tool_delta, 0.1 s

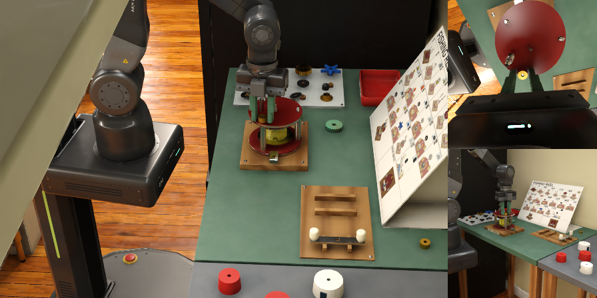R 51 925 1423, 0 100 0, 96 0 -28, 27. Base. Camera 1041, -2 58 81, 100 4 0

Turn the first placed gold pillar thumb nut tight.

R500500500500500441500 B500500500
